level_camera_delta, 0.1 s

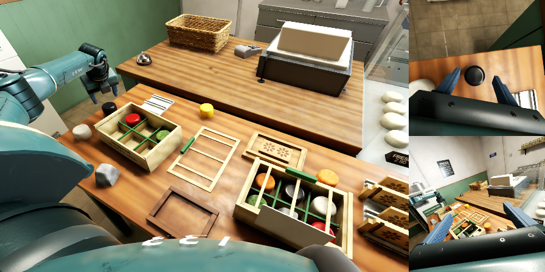R 472 191 51, -36 7 93, 93 5 36, 110. L -395 455 659, -25 92 30, 77 0 64, 71. Base. Head 30 46. Camera 1399, 0 72 70, 100 0 0

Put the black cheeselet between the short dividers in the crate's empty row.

R500500500 L499525498500499500495 B500500500
